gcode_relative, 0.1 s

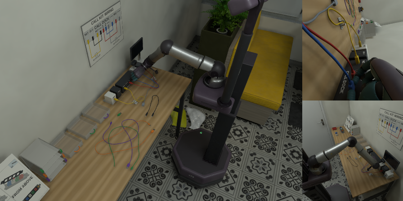R 686 42 863, 61 24 -76, -15 97 19, 4, tips 18 33 106, 18 60 109, 7 45 62, -10 43 56, -22 41 51. Base. Camera -122 1251 2112, 32 -62 -72, -88 -47 0

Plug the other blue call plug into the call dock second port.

G91 G1 X0.8 Y-0.1 Z-0.3 A0.0 B0.0 C0.0 S0.0
